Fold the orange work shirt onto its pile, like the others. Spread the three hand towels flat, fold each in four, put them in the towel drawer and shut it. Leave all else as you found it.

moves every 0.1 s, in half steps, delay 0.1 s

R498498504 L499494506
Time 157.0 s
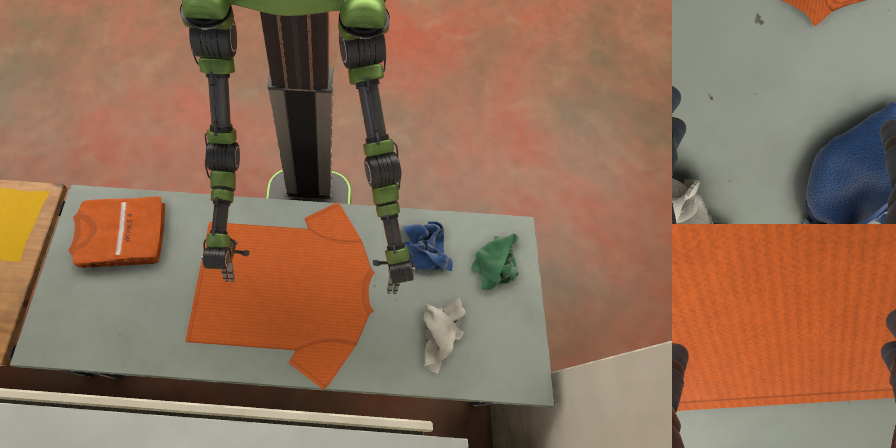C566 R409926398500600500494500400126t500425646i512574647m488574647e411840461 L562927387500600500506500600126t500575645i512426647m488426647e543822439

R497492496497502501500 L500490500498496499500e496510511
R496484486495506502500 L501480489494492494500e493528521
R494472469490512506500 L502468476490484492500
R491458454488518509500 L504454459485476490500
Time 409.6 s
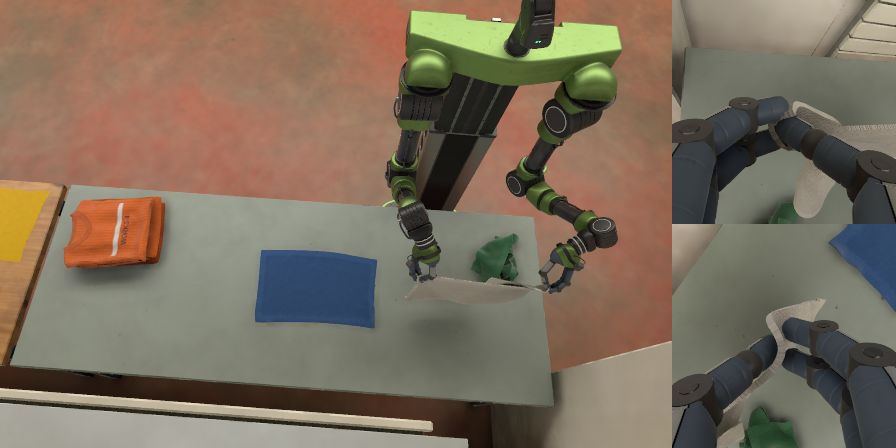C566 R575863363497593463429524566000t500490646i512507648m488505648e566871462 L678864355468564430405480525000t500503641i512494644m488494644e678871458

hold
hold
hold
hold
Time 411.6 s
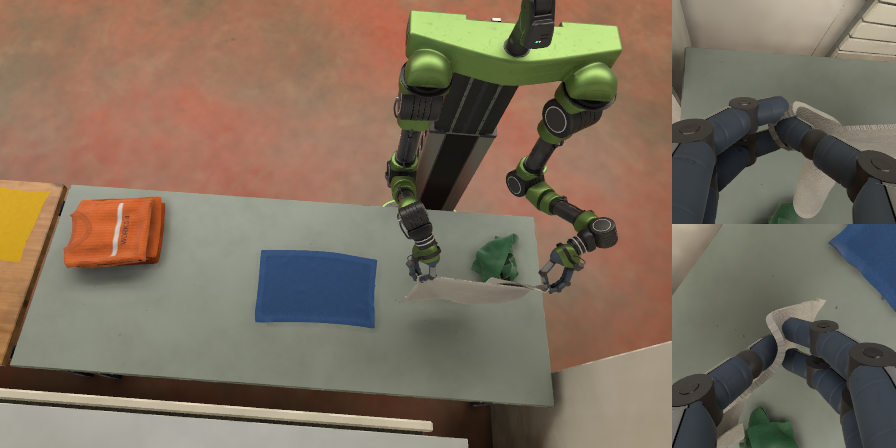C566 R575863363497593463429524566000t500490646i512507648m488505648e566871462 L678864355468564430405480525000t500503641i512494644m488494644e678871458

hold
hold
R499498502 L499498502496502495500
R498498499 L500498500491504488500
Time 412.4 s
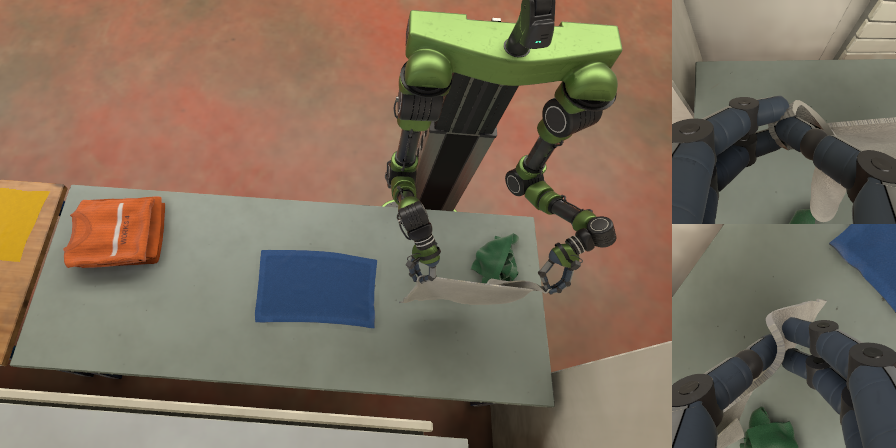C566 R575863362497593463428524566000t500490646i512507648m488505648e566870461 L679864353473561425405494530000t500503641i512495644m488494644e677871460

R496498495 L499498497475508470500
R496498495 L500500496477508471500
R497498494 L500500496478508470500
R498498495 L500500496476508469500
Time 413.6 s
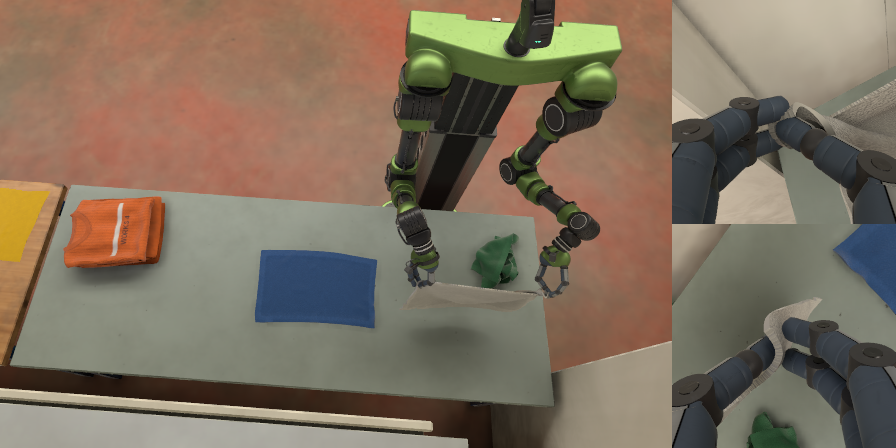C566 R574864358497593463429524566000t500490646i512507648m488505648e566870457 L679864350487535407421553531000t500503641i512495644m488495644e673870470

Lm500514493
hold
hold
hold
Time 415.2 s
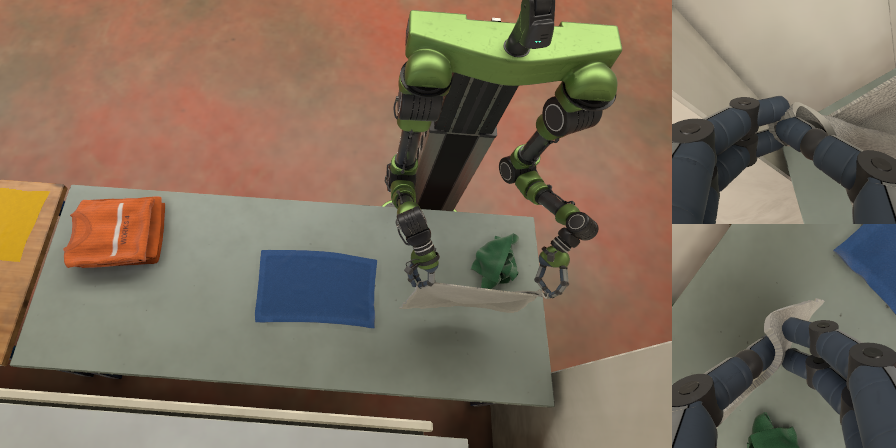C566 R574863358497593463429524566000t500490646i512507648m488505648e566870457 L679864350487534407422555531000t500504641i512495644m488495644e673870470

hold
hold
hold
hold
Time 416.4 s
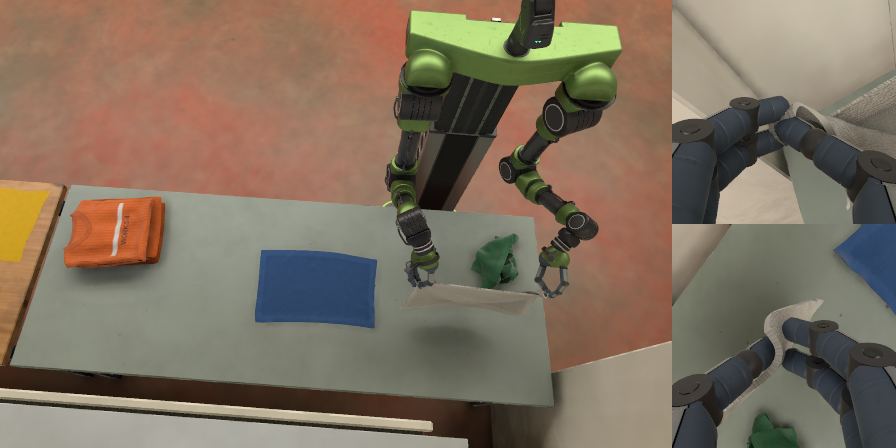C566 R574863358497593463429524566000t500490646i512507648m488505648e566870457 L679864350487534407422555531000t500504641i512495644m488495644e673870470

hold
hold
hold
hold
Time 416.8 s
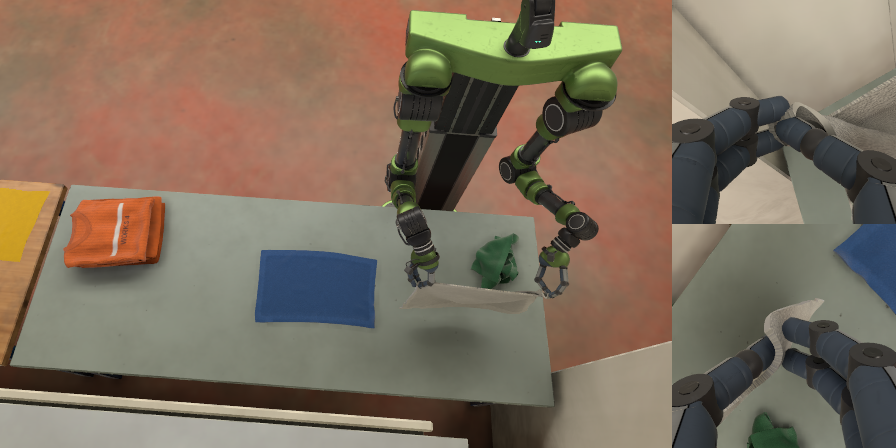C566 R574863358497593463429524566000t500490646i512507648m488505648e566870457 L679864350487534407422555531000t500504641i512495644m488495644e673870470

hold
hold
hold
hold
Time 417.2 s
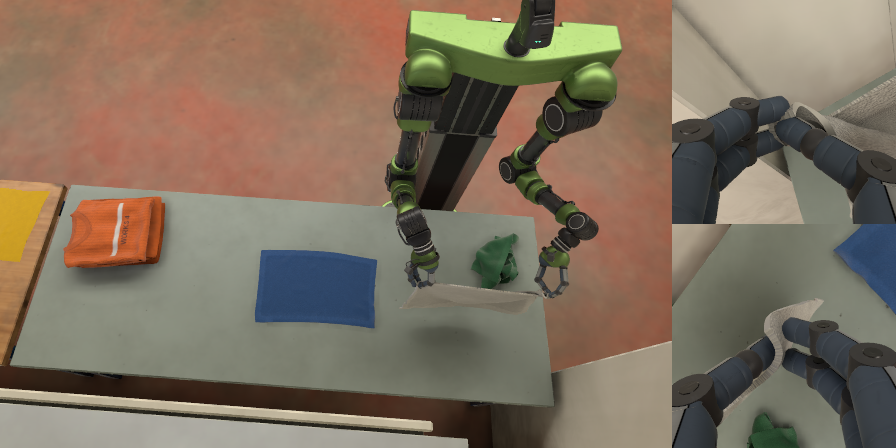C566 R574863358497593463429524566000t500490646i512507648m488505648e566870457 L679864350487534407422555531000t500504641i512495644m488495644e673870470

hold
R500498512 L503498511
R500498521 L503498520
R502498533 L502498533
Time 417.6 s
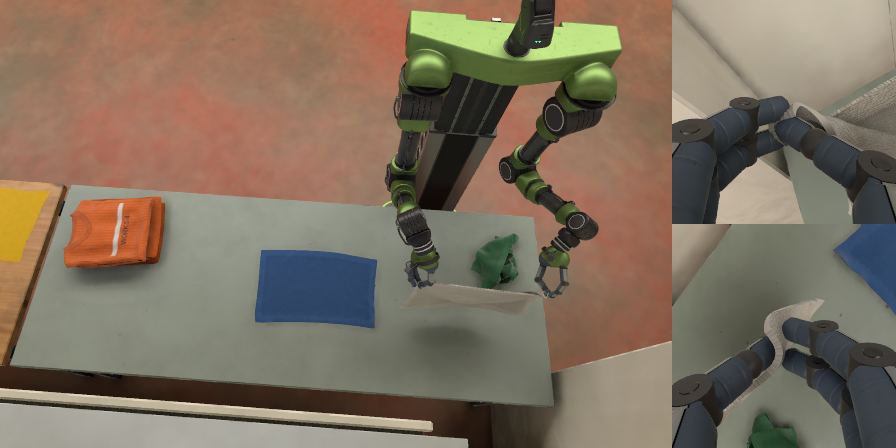C566 R574863359497593463429524566000t500490646i512507648m488505648e566870458 L679864350487534407422555531000t500504641i512495644m488495644e673870471

R504498543 L502498542
R505498549 L504498548
R504500548 L504500548
R503498540 L503500540
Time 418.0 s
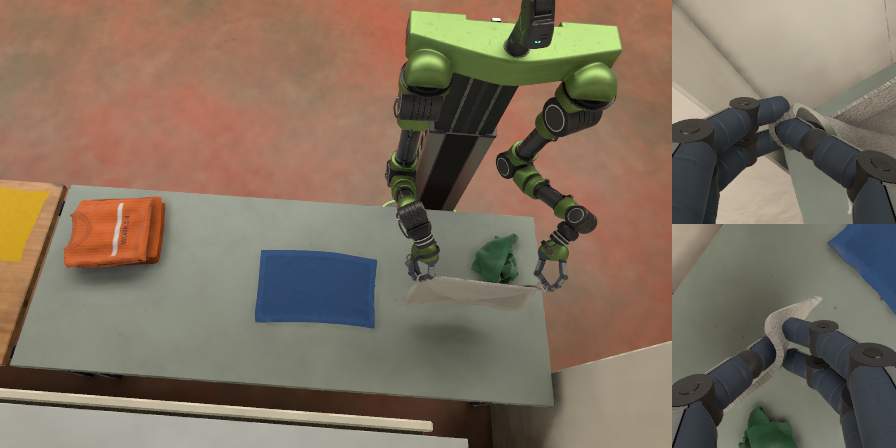C566 R575863365497593463429524566000t500490646i512507648m488505648e566871465 L679864357487534407422555531000t500503641i512495644m488495644e670869478

R502500533 L501500532
L501498519
L501498510
R500498504
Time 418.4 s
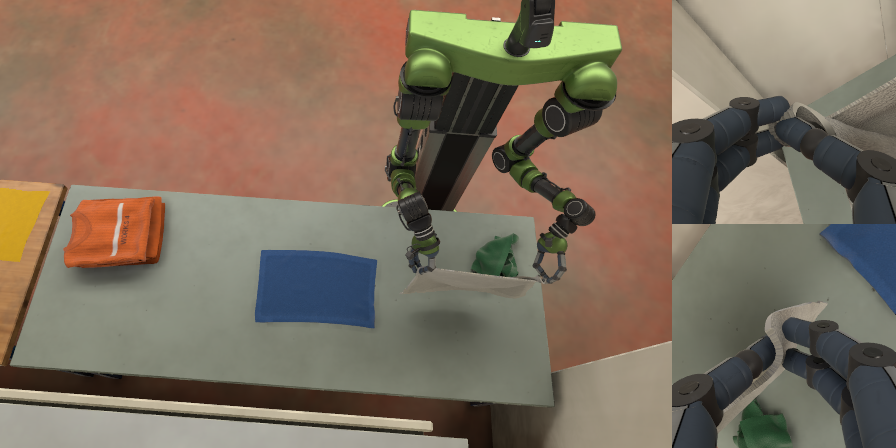C566 R575864370497593463429524566000t500490646i512507648m488505648e567871469 L679864362487534407422555531000t500503641i512495644m488495644e668868481

hold
hold
L501500503
R498508504e500510500 L501508503e501510498
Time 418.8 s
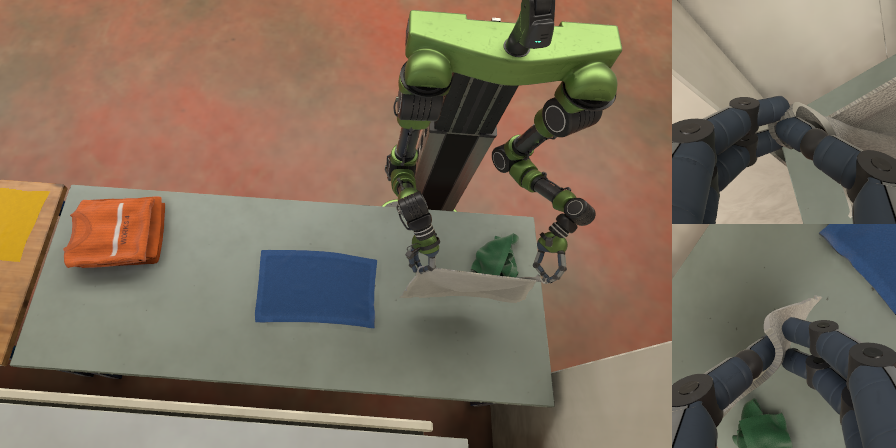C566 R575863370497593463429524566000t500490646i512507648m488505648e567871469 L680864362487534407422555531000t500503641i512495644m488495644e667868481

R498524504e500526500 L501524503e501526498
R499544502e501542503 L501544503e500542500
R499556502e501550507 L501556503e499550502
R499560502e500552509 L501560503e498550504
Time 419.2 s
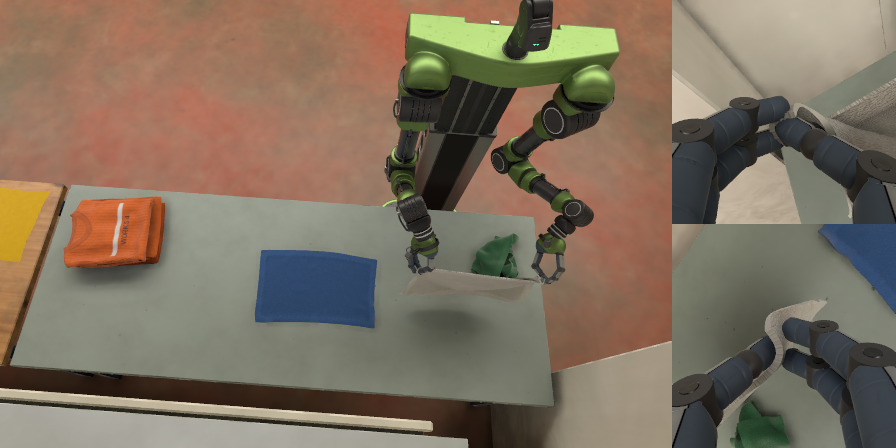C566 R575869370497593463429524566000t500490646i512507648m488505648e567877470 L680869362487534407422555531000t500503641i512495644m488495644e667874481

R501554503e501550507 L501556503e499550502
R500544504e500550500 L501546503e501550498
R500528504e499544490 L501528503e504546493
R499512502
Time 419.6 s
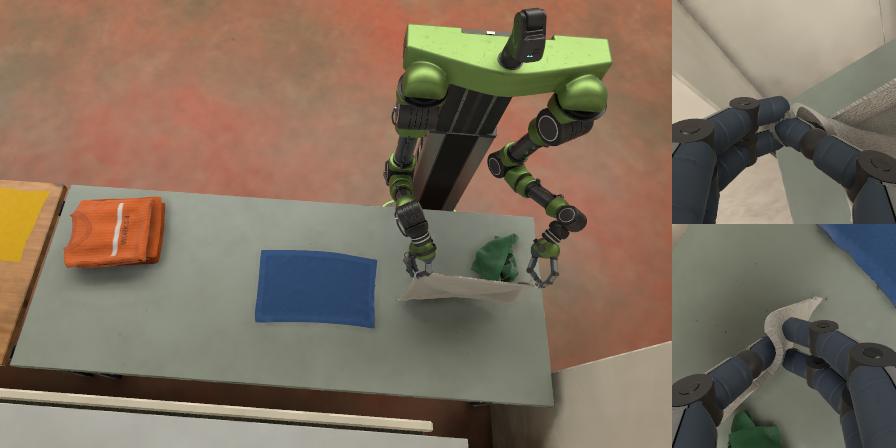C566 R575879370497593463428524566000t500490646i512507648m488505648e567886470 L680879362487534407422555531000t500503641i512495644m488495644e667883481

hold
hold
hold
hold
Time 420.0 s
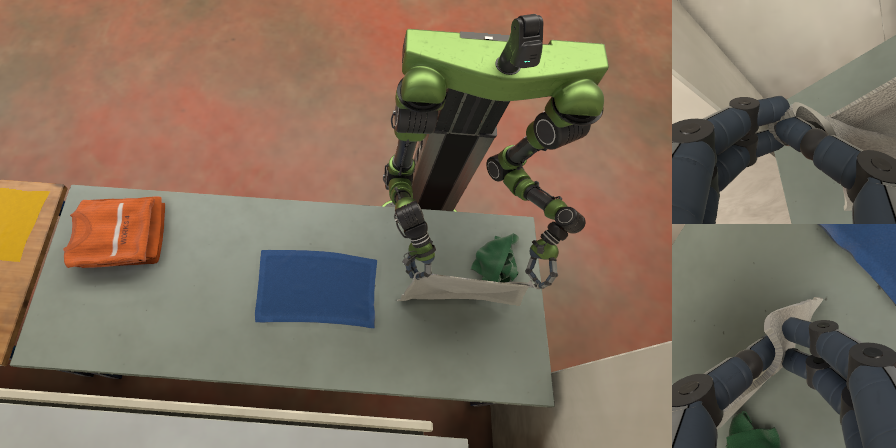C566 R575879370497593463429524566000t500490646i512507648m488505648e567887469 L680880362487534407422555531000t500503641i512495644m488495644e667884481

hold
R498508492 L500508491
R498516478 L498516478
R496528461 L499528461
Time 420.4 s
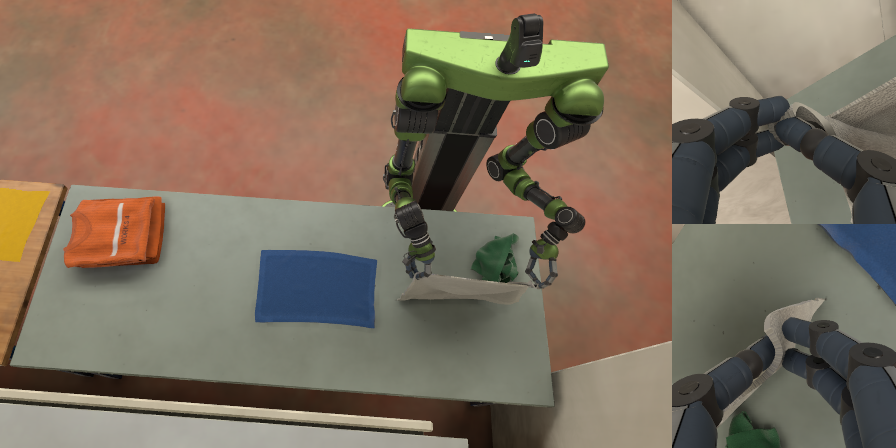C566 R575880369497593463428524566000t500490646i512507648m488505648e566887468 L680881361487534407422555531000t500503641i512495644m488495644e668885480

R496538450 L498536449
R495546443 L497544443503500499500
R495548443500502500500 L495546443504500500500
R494550444502502501500 L497550443505498503500
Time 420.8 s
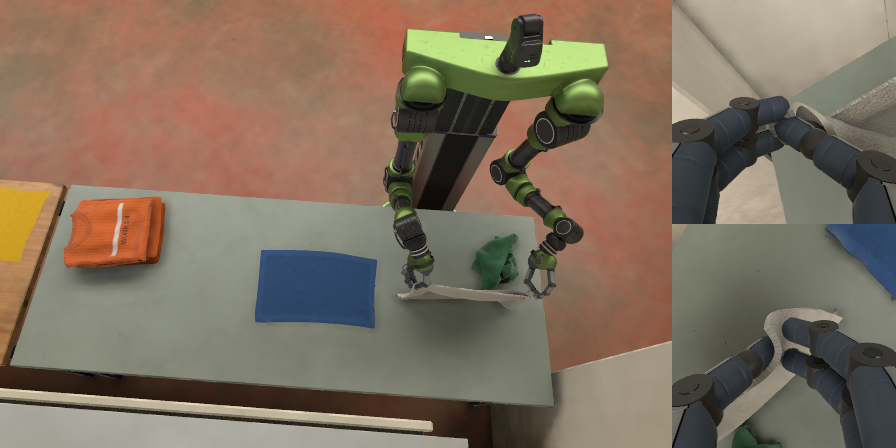C566 R574887360497593463429524566000t500490646i512507648m488505648e566887464 L679888352487535407422554531000t500503641i512495644m488495644e672886474

R495552447504502500500 L497552446507496504500
R495554447 L497554448509494505500
R495554447504502497500 L497554448509494505500
R495556447504502497500 L494554449509494505500
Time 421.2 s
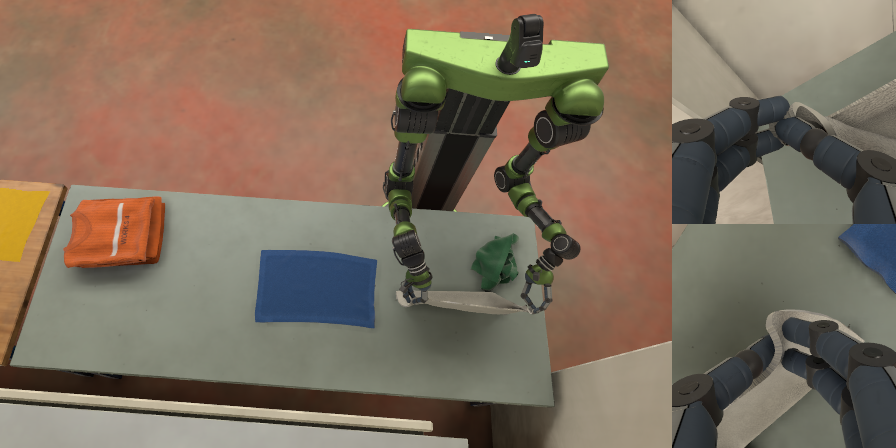C566 R574897350497594466429522567000t500490646i512507648m488505648e566886458 L678897342488539409420551532000t500503641i512495644m488495644e675887467

R495556447505502498500 L495554447509494505500
R495556447505502498500 L497554448509494505500
R494554449505502498500 L497554448509494505500
R494554449504502500500 L496552450511494506500
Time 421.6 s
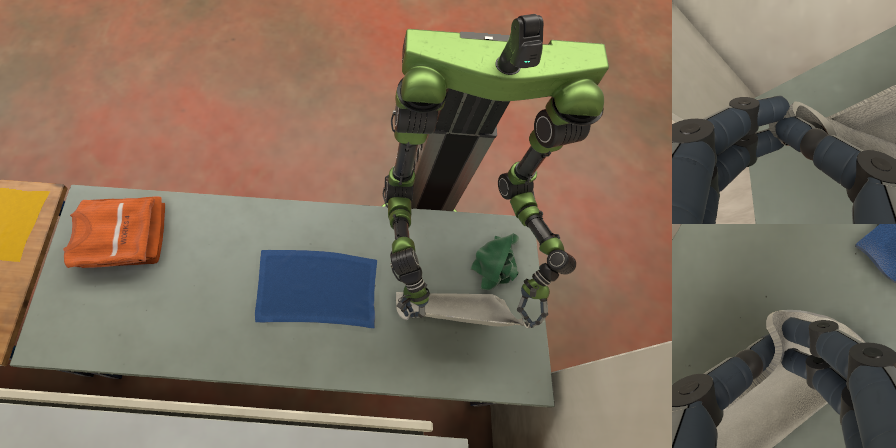C566 R573907341497595469430520569000t500490646i512507648m488505648e566885451 L677907332490544411417547532000t500503641i512495644m488495644e677887459

R494554449503502499500 L496552450511494506500
R495556447503504499500 L496552450511494506500
R495556447503504499500 L496552450511494506500
R496556450503504499500 L496552450511492506500
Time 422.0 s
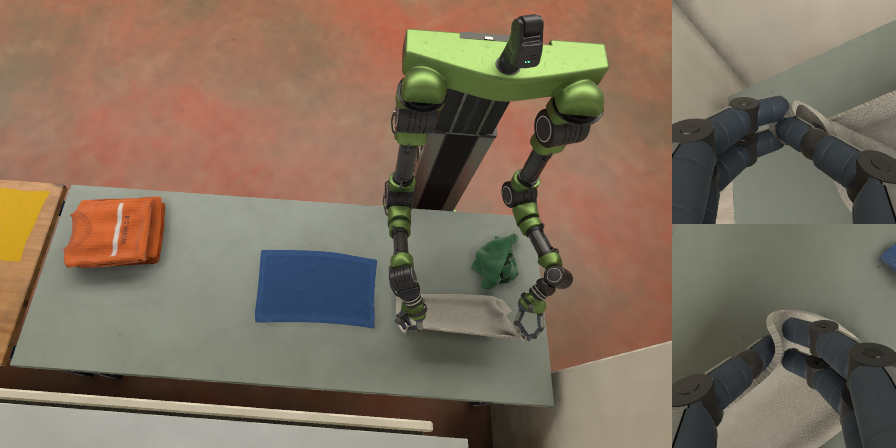C566 R572917331497596472432519571000t500490646i512507648m488505648e565883443 L677917323492549413415542531000t500503641i512495644m488495644e679886449

R496556450504502497500 L496552450511492506500
R496556450504502497500 L496552450511492506500
R494554449505502498500 L496550450512494507500
R494554449 L496550450512494507500
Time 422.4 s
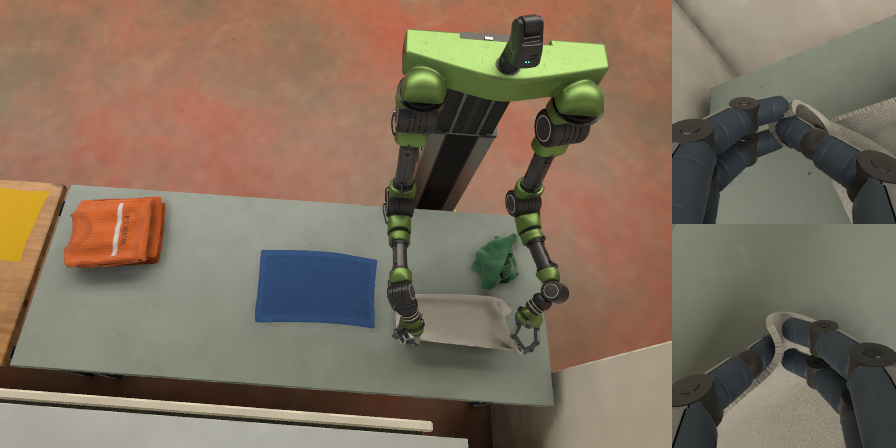C566 R571927322498597475433517572000t500490646i512507648m488505648e565879434 L676927314494554416412536530000t500503641i512495644m488495644e680884439

R497554448503504499500 L496550450511494506500
R496556450503504499500 L496552450511494506500
R495554451503504499500 L495550451511494506500
R495544459503502499500 L497540460511494506500
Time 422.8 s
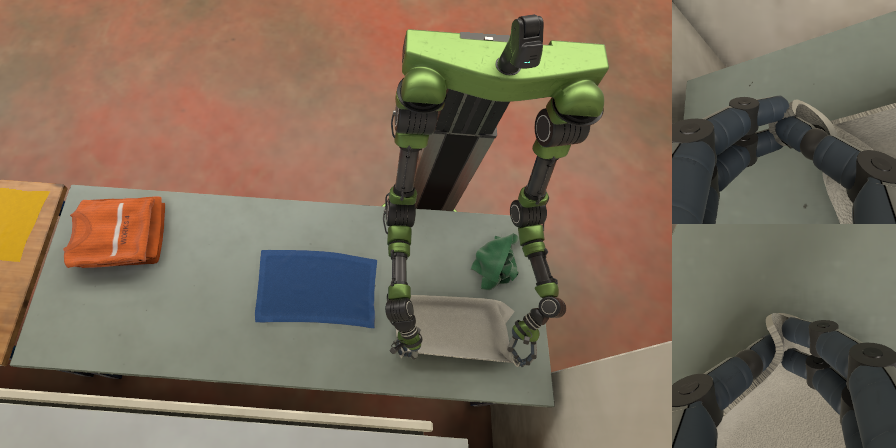C566 R570938312498597478434515574000t500490646i512507648m488505648e564874422 L675937304495560420409531529000t500503641i512495644m488495644e682880426

R497532469 L498530470
R498516483 L498516483504496502500m500514493
R499506497500500500500 L498506495502498501500
R499498502
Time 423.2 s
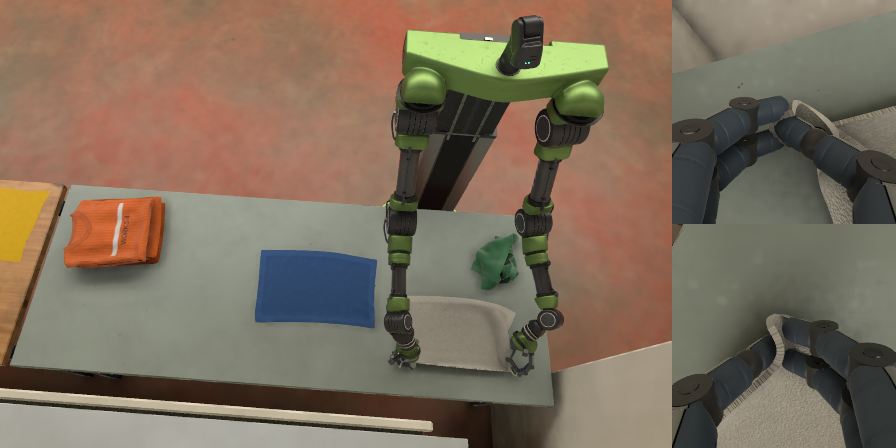C566 R570944307498598479435515575000t500490646i512507648m488505648e564869416 L674943298495563422408527528000t500503641i512495644m488495644e682877419

hold
hold
hold
hold
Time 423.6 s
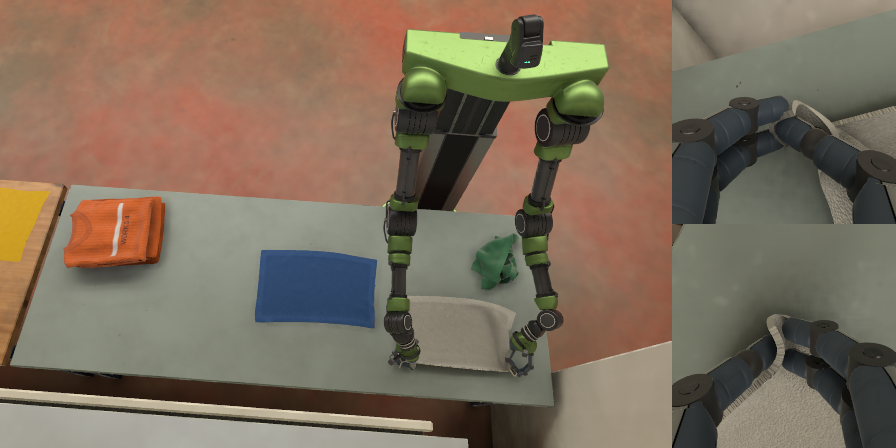C566 R570943307498598479435515575000t500490646i512507648m488505648e564869415 L674943299495563423408527528000t500503641i512495644m488495644e682877419

R501502498t500526485i500479489m500480489 L504498500t500487493i500512494m500512494
R502504496t500517492i500487494m500489494 L511496501t500497499i500504498m500504498
R505504491t500497498i500505498m500507498 L516496500t500515504i500487502m500487502
R504504489t500500499i500501499m500504499 L520498497t500513505i500490502m500490502
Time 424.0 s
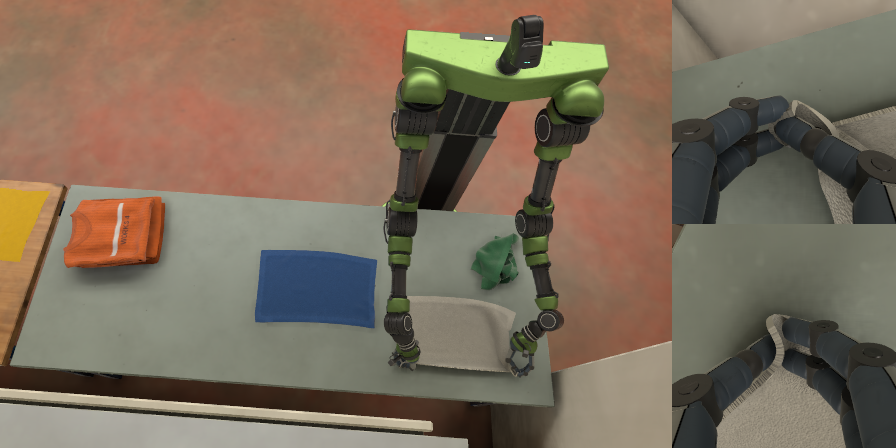C566 R570944306498598479435515575000t500490646i512508648m488505647e564868414 L675943299495563423408527528000t500504641i512494645m488494644e683877419

R504502484t500491499i500510498m500513499 L524498497t500523505i500481502m500481502
R506500485t500495500i500505500m500508500 L526498498t500509502i500493501m500493501
R506496485t500487500i500512500m500513500 L528496499t500511500i500489500m500489500
R505492487t500484500i500516500m500516500 L527492497t500509500i500490500m500490500
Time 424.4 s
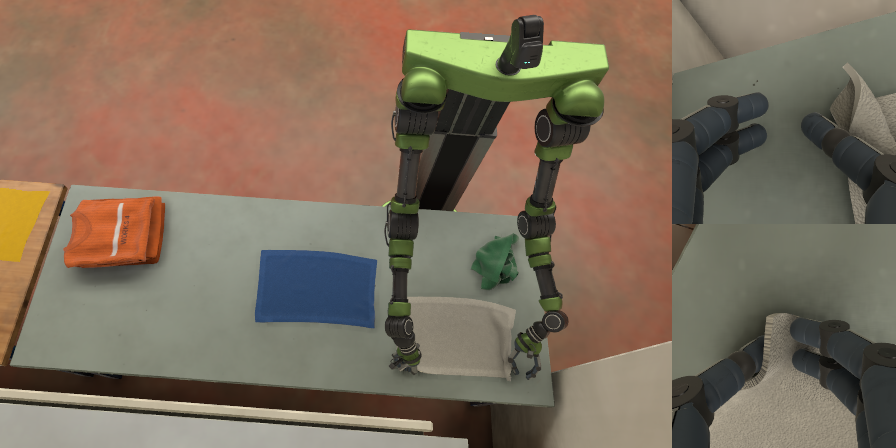C566 R571945303498598479435515575014t500484645i512515646m488515646e564865410 L680943298495563423408527528027t500523646i512479647m488479647e685876417

R503482490 L527484497
R502472496i500510500 L523476496
R502452501 L514460499t500502500
R499442506 L506448501
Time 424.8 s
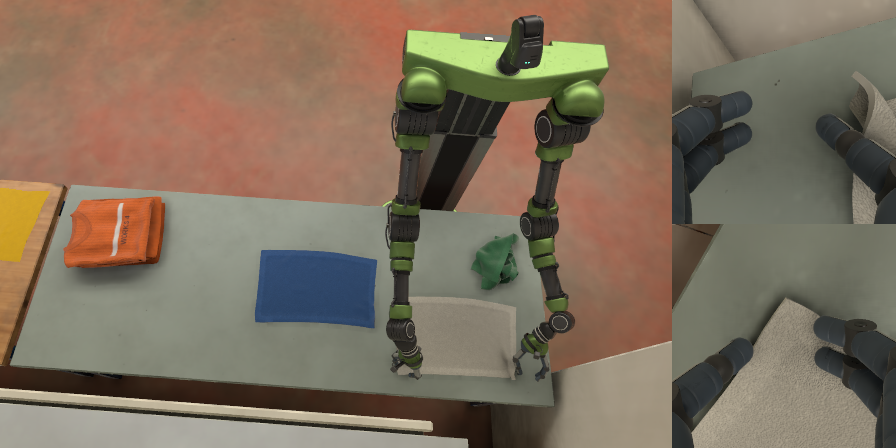C566 R572942301498598479435515575043t500469645i512529646m488529646e564864409 L684940297495563423408527528044t500531646i512470647m488470647e686875417

R499452506 L500458504
hold
hold
hold
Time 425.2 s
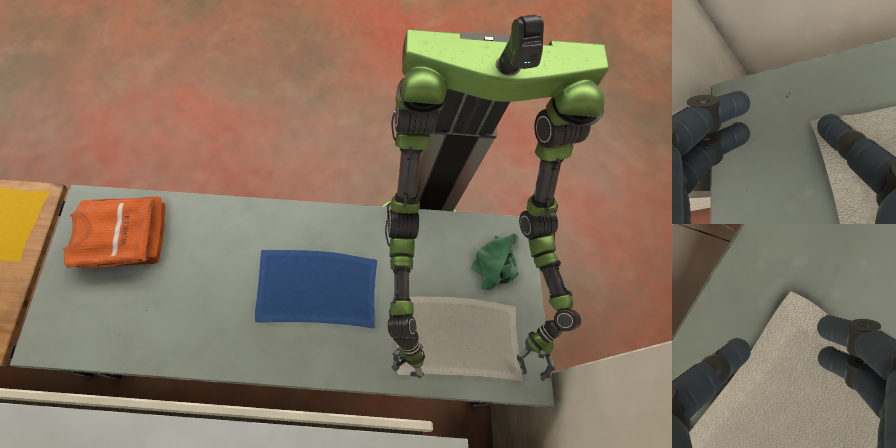C566 R572935301498598479435515575044t500469645i512530647m488530646e564866412 L685934297495563423408527528045t500531646i512470647m488470647e686876418

R499498502
R498496504t500499500i500502500m500502500 Lt500501500i500499500m500498500
R499490506 L498490508505496503500
R500482512t500496500i500504500m500504500 L493480512510492508500t500504500i500496500m500496500
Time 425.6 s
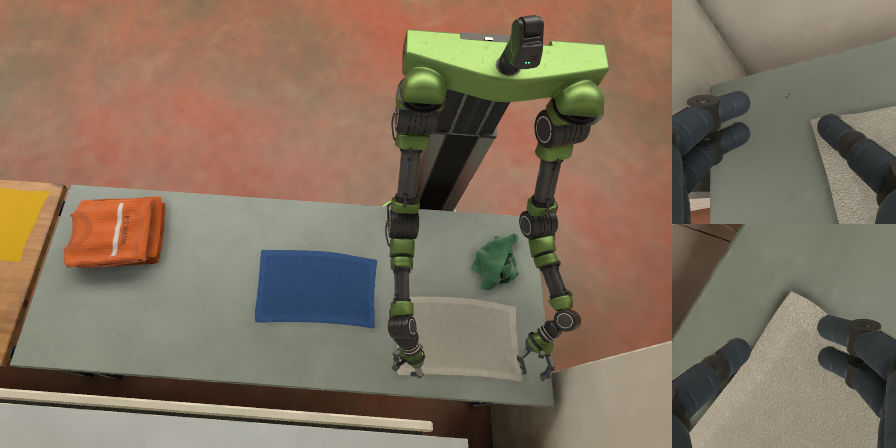C566 R572935301498598479435515575045t500468645i512531647m488531646e564867412 L685934297495563423408527528045t500532646i512469647m488469647e686876418

R501472519503498499500 L489468519518484512500i500497500m500497500
R503466524t500496500i500504500m500504500 L488462523524480515500t500504500i500496500m500497500
R503460524t500496500i500504500m500503500 L486456526527476517500t500504500i500496500m500497500
R503460527502498501500t500496500i500504500m500504500 L486454526527476517500i500496500m500496500
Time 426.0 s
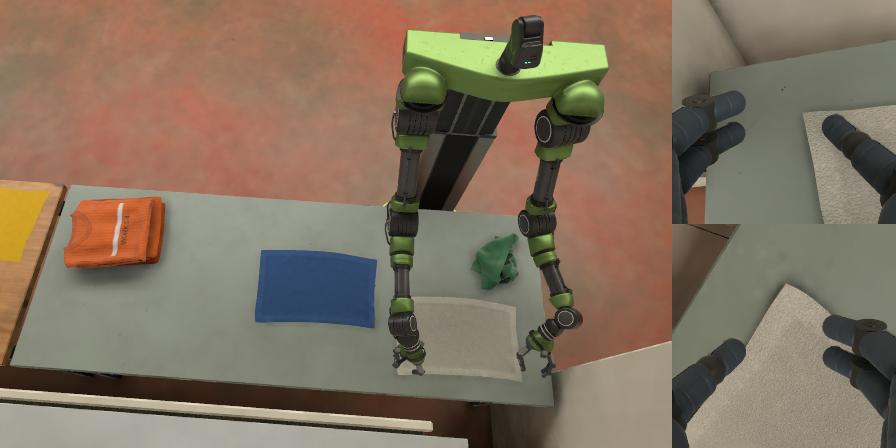C566 R572930304498598480435514574053t500465645i512534646m488534646e565869416 L683929300498572430404517521052t500535646i512466647m488466646e685877420

R503458527t500496500i500504500m500504500 L486454526529476518500t500504500i500496500m500495500
R503458527502498501500t500496500i500504500m500504500 L486454526529476518500i500496500
R503458527503498499500t500496500i500504500m500504500 L486454526529476518500t500505500i500496500m500495500
R503456527503498499500t500496500i500504500m500504500 L485452528529476518500i500496500
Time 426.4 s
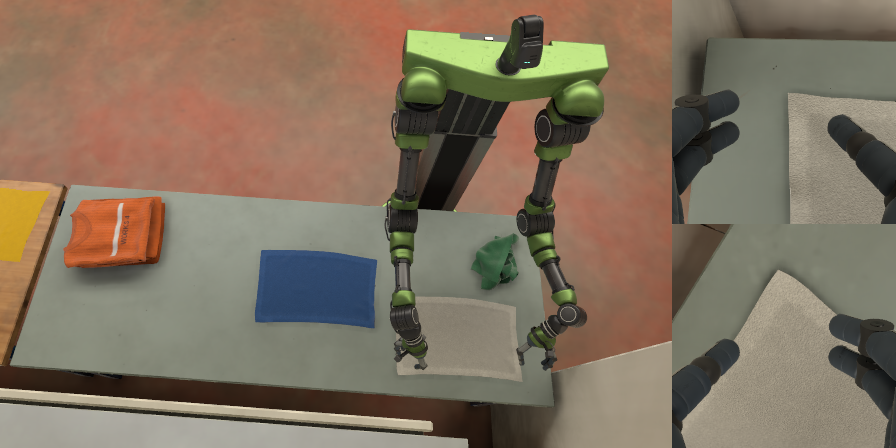C566 R573923309498598481434513574061t500460645i512539646m488538646e565872420 L681921305499583444400504508061t500539646i512462647m488462646e684877420

R506452531504498500500t500495500i500505500m500505500 L482448529527476517500t500505500i500495500m500495500
R509444537504496502500 L478442531528476515500
R514432544504496500500t500494500i500506500m500506500 L474436536531476510500t500506500i500494500m500494500
R520424552504494500500t500497500i500504500m500504500 L470428538535476508500t500504500i500496500m500496500
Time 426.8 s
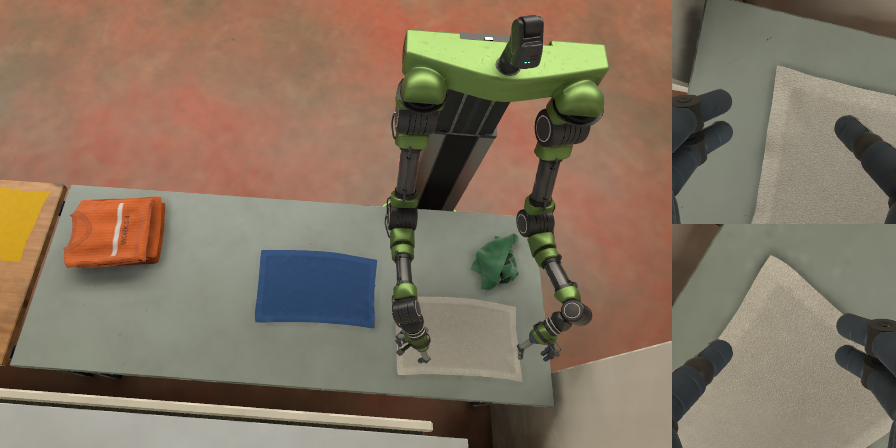C566 R574914314498598483432512573071t500455645i512543647m488543646e565874423 L677912310497591459400494492070t500544646i512457647m488457646e683877419

R522416555504494500500t500493500i500507500m500508500 L465422540536476506500t500507500i500492500m500493500
R522414555504494500500t500497500i500504500m500504500 L465422540534476505500t500504500i500496500m500496500
R519426549504496500500t500494500i500506500m500506500 L470432534528480504500t500506500i500494500m500494500
R516442538 L477448526521486503500
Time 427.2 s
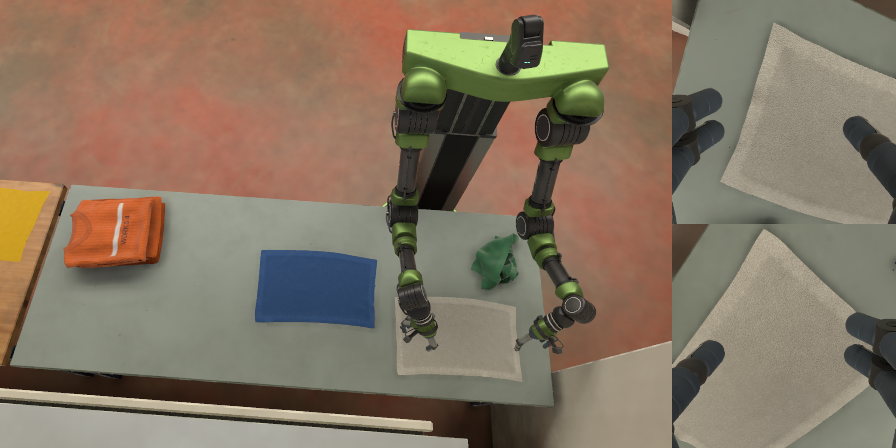C566 R578899324499599485430510570083t500450645i512549647m488549646e567876426 L672899317499598478403493476083t500550646i512451647m488451647e681874414

R508466523502498501500 L486468517513492500500
R503484511 L493484508
Lm500499500
hold
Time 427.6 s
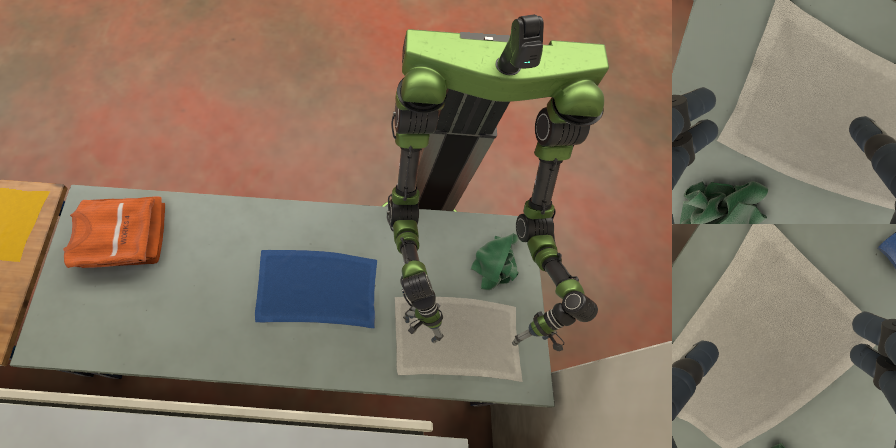C566 R579894327498599486429509570089t500446645i512552647m488552646e567876426 L669894320499599486404495471089t500554646i512448647m488448647e680873412

hold
B497500500
B487499500
L500498504 B472497500
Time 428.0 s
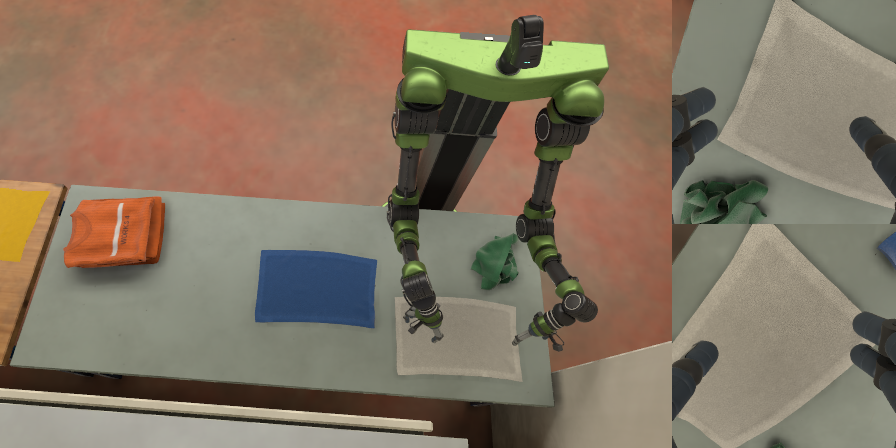C566 R579894328498599486429509570089t500446645i512552647m488552646e567876429 L669894320499599486404495471089t500554646i512448647m488447647e681873414

B459495501
B449494501
B443493501
B441493500
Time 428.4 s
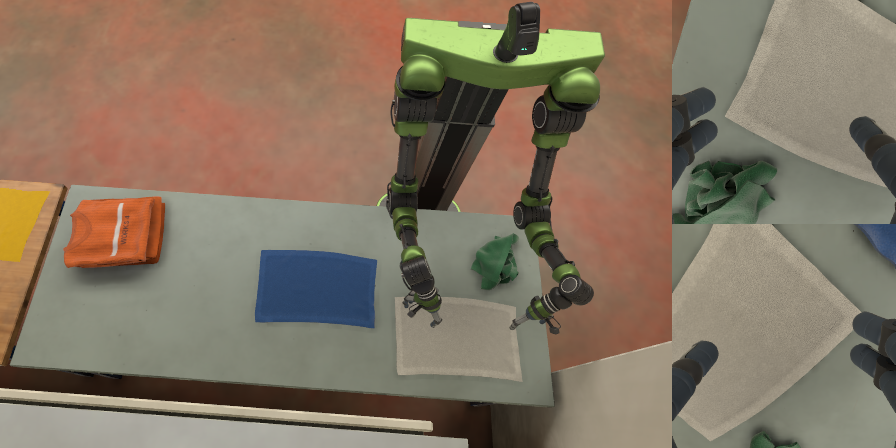C566 R579893348498599486429509570089t500446645i512552647m488552646e567876450 L669894340499599486404495471089t500554646i512448647m488447647e680874436

B443493501
B449494501
B458495501
B470497500
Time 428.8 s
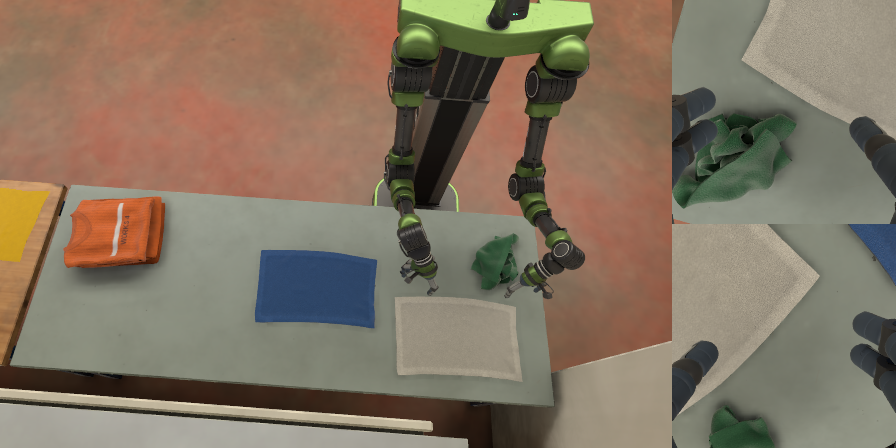C566 R579893372498599486429509569089t500446645i512552647m488552646e566876472 L669894365499599486404495471089t500554646i512448647m488447647e679873459

B484498500
hold
hold
hold
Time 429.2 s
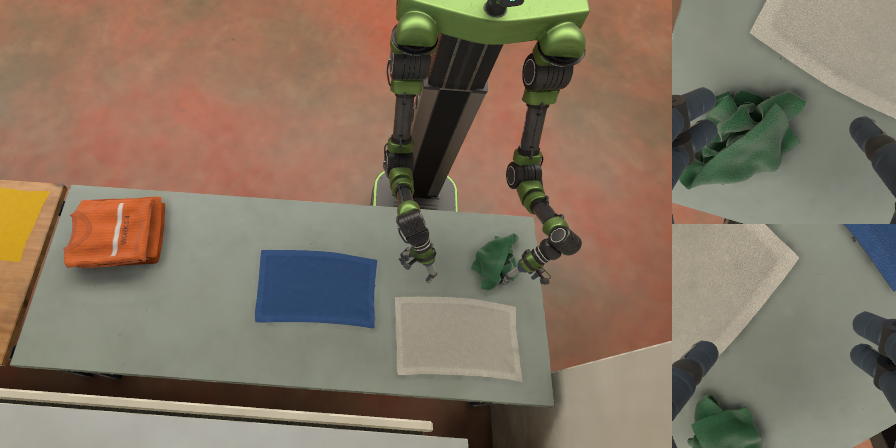C566 R578893378498599485429509569089t500446645i512552647m488552646e566876476 L668894371499599486404495471089t500554646i512448647m488447647e679873463

hold
hold
hold
hold
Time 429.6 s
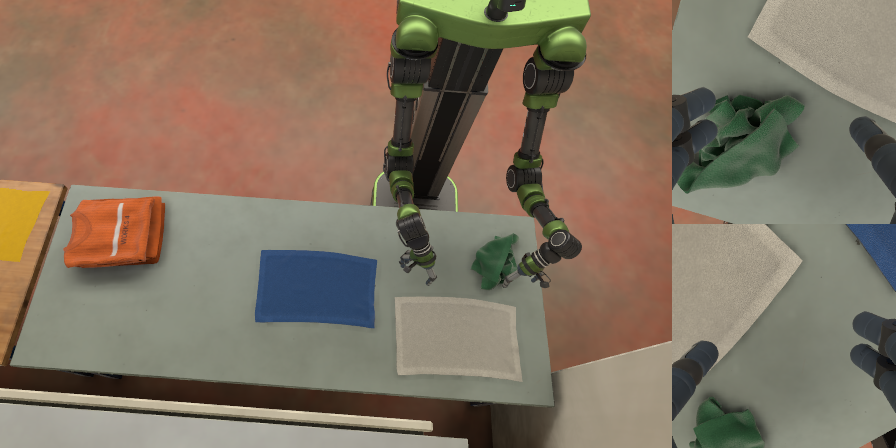C566 R579894377498599486429509569089t500446645i512552647m488552646e566876477 L668894370499599486404495471089t500554646i512448647m488447647e679873463

hold
hold
hold
hold
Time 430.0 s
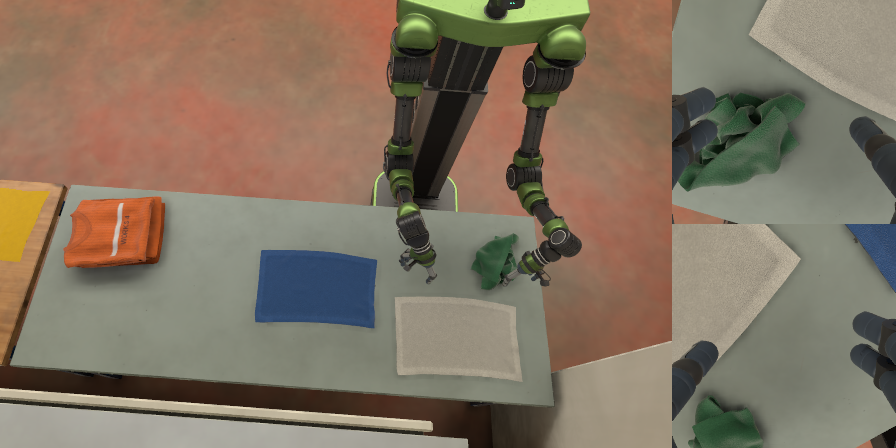C566 R578894377498599486429509569089t500446645i512552647m488552646e566876476 L668894370499599486404495471089t500554646i512448647m488447647e679873463

hold
L497510510500502500500t500499500i500501500m500502500
L495524513503504499500t500492500i500506500m500507500
L493542521507506499500t500496500i500504500m500505500
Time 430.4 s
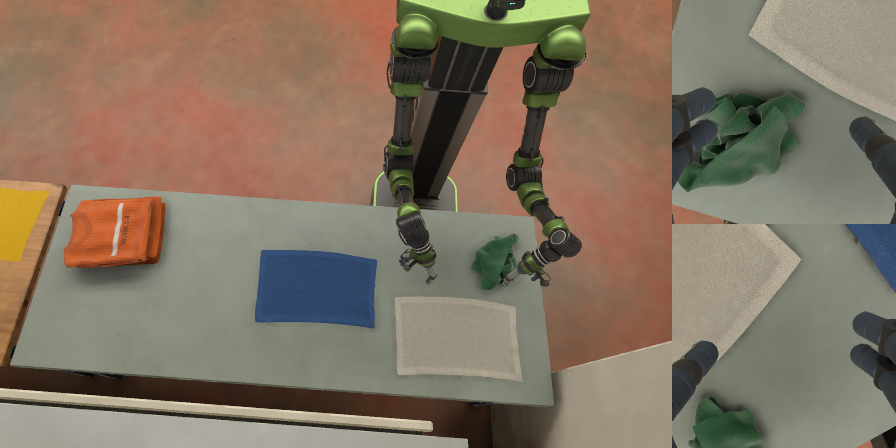C566 R579894378498599486429509569089t500446645i512552647m488552646e566876477 L668895371499599486404495471088t500553646i512448647m488448647e679874464

L492554527510508499500t500493500i500508500m500505500
L490562531510510499500i500504500m500505500
L489566533508512498500t500492500i500508500m500509500
L490566535507512499500t500498500i500501500m500502500
